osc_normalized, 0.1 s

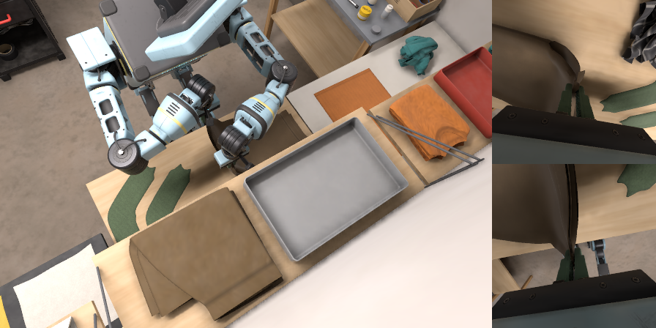R 336 -3 894, -1 5 -100, 0 -100 -5, 5. L 541 -12 896, 0 4 -100, -1 -100 -4, 10. Base. Camera 858 -285 1988, -24 27 -93, 54 84 10

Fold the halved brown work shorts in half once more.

[0.000, 0.000, 0.000, 0.000, 0.000, 0.000, 0.95, 0.000, 0.000, 0.000, 0.000, 0.000, 0.000, 0.97, 0.000, 0.075, 0.000]
